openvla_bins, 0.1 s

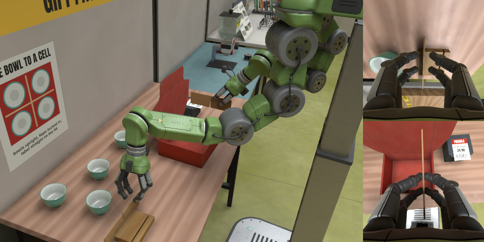R 152 -84 1359, -58 53 62, 43 -45 78, 0, tips 18 -6 145, 18 6 146, -18 6 146, -18 -6 146. L -159 239 1058, -11 94 32, 93 21 -30, 22, tips 18 19 146, 18 -19 146, -18 -19 146, -18 19 146. Base. Camera 830, 3 -86 -51

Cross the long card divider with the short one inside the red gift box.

128 128 128 128 128 128 1 128 128 128 128 128 128 128 128 128 128 128 128 127 134 131 128 128 128 44 128 128 128 128 128 128 128 128 128 128 128 128 128 128 128
